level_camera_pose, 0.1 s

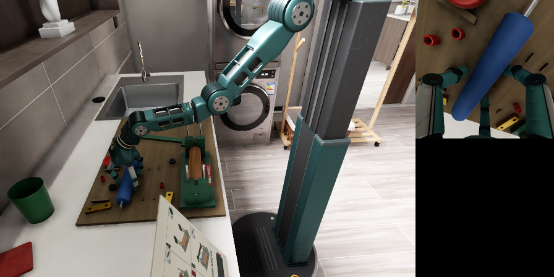R -296 636 687, 0 100 -1, 100 0 7, 74, tips 0 -45 153, 40 23 153, -40 23 153. Base. Camera 672, -1 56 83, 100 2 0
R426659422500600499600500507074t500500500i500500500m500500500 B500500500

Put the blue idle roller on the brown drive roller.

R426659422500600499600500507052t500512499i491494499m509494499
